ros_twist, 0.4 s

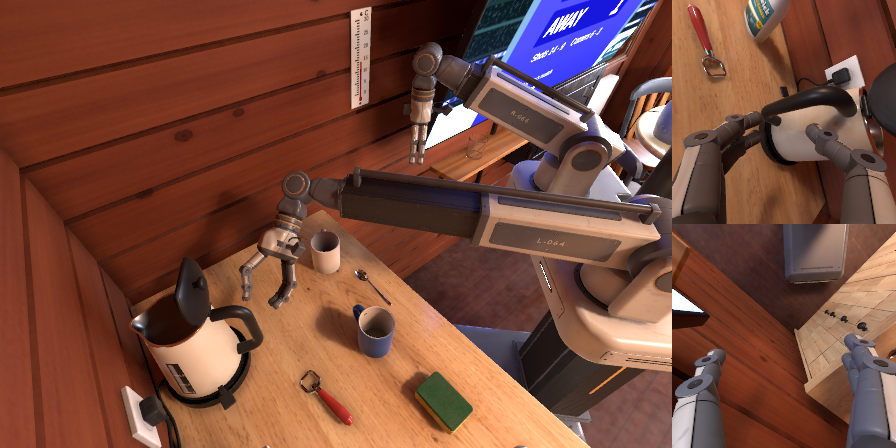R 441 -260 216, 0 0 -100, 0 100 0, 126, tips 0 -75 146, 12 74 147, -12 74 147. L 763 270 156, 22 79 -58, 69 30 66, 48, tips 0 33 145, 12 -32 147, -12 -32 147. Camera 531 638 739, 13 -71 -69, -99 -14 -4

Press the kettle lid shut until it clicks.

right_twist: {linear: {x: 0.000, y: 0.000, z: 0.000}, angular: {x: 0.00, y: 0.00, z: 0.00}}
right_gripper: {position: 0.126}
right_thumb: {thumb_x: 0.000, thumb_y: 0.000, thumb_z: 0.000}
right_index: {index_x: 0.000, index_y: 0.000, index_z: 0.000}
right_middle: {middle_x: 0.000, middle_y: 0.000, middle_z: 0.000}
left_twist: {linear: {x: -0.018, y: 0.017, z: 0.109}, angular: {x: -0.69, y: -0.78, z: 0.06}}
left_gripper: {position: 0.033}
left_thumb: {thumb_x: 0.000, thumb_y: -0.014, thumb_z: 0.000}
left_index: {index_x: 0.000, index_y: 0.016, index_z: 0.000}
left_middle: {middle_x: 0.000, middle_y: 0.013, middle_z: 0.000}
